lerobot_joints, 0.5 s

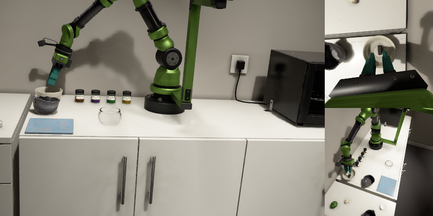R joints -10 28 -28 109 27 38 121, 459 -82 81, 33 4 -94, 11 -99 0, 23. Camera 359 1645 463, -20 -94 -26, -98 19 8
{"j1.pos": -9.8, "j2.pos": 27.9, "j3.pos": -27.9, "j4.pos": 109.3, "j5.pos": 27.5, "j6.pos": 37.7, "j7.pos": 121.2, "grip.pos": 24}

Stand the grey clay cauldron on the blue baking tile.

{"j1.pos": -21.8, "j2.pos": 22.7, "j3.pos": -27.8, "j4.pos": 109.8, "j5.pos": 18.4, "j6.pos": 42.2, "j7.pos": 125.5, "grip.pos": 42}
